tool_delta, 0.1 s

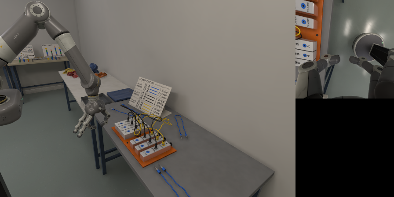R -280 572 845, 7 99 -7, -74 1 -67, 24, tips 0 -25 158, 30 125 157, 0 23 160, -30 125 157. Base. Camera 1619, 1 41 91, 100 -3 0

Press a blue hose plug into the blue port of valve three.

R500500500500500500501t500500500i500500500m500500500r500500500 B488499570
